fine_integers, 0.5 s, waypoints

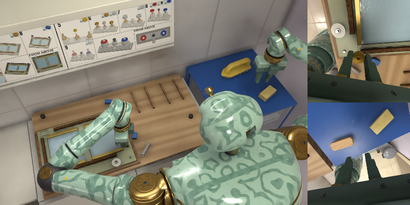R 400 -366 1059, 0 0 -100, -25 -97 0, 28. L 385 238 943, 1 0 -100, 96 -29 1, 25. Base. Camera -158 325 1938, 55 -21 -81, -35 -94 1
39952,-36632,105949,-31157,3957,-31,2828,38531,23753,94318,25246,18636,105,2510,0,0,0

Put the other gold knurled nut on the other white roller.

39947,-36626,105958,-31169,3960,-40,2828,33786,28902,92038,22188,22241,136,17,-3,6,3
